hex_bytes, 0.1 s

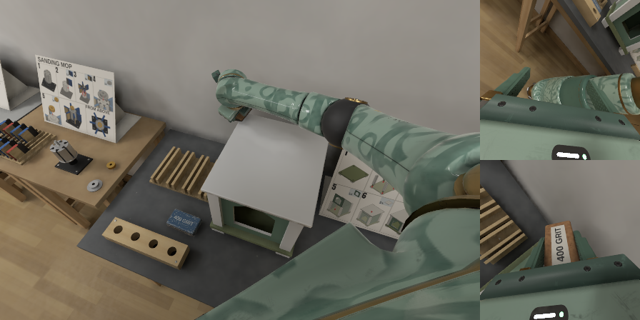R -6 516 633, 6 81 58, 63 -48 61, 51. L -351 731 -169, 23 62 75, 91 -41 5, 110. Base. Head -30 51. Camera 1618, 0 78 63, 100 0 0

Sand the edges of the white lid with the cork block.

7BE72C7708008008009F6800800800800800800000800800800800800
